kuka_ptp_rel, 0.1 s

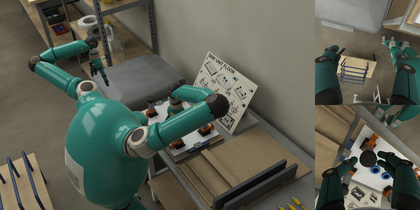R joints 124 64 -98 135 -72 69 152, 305 -119 1012, 1 1 -100, -46 89 0, 46, tips 0 -32 145, 12 31 147, -12 31 146. L joints 101 135 -79 132 -66 93 -71, 221 454 1076, 0 0 -100, 0 -100 0, 126, tips 0 75 145, 12 -74 147, -12 -74 147. Torso joints 472. Base. Camera -443 -1043 2158, 44 63 -64, 77 -63 -9

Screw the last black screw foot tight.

R: PTP_REL {A1 -1.49, A2 0.29, A3 1.76, A4 0.08, A5 -0.34, A6 1.02, A7 -12.51}
R: GRIP(46.4)
